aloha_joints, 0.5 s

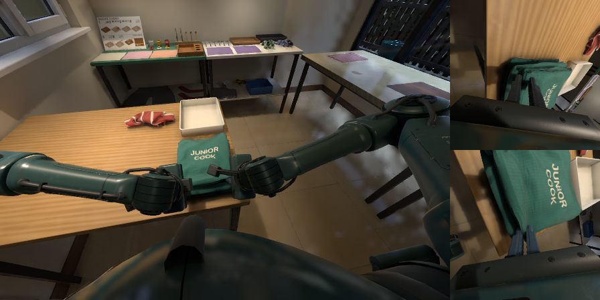R joints 84 39 -110 134 -149 73 18, 395 -80 884, 57 20 -80, 82 -6 57, 8. L joints 83 31 -107 132 36 -86 19, 390 69 885, 57 -6 -82, 82 2 57, 16. Torso joints 383. Base. Head -10 46. Camera 109 -14 1312, 68 -12 -72, -17 -99 0
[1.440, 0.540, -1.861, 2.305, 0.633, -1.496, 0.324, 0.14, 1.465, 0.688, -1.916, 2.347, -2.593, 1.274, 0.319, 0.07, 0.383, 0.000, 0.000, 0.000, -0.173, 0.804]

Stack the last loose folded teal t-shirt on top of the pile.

[1.442, 0.540, -1.859, 2.306, 0.635, -1.497, 0.323, 0.18, 1.466, 0.688, -1.915, 2.348, -2.592, 1.275, 0.319, 0.18, 0.383, 0.000, 0.000, 0.000, -0.174, 0.805]
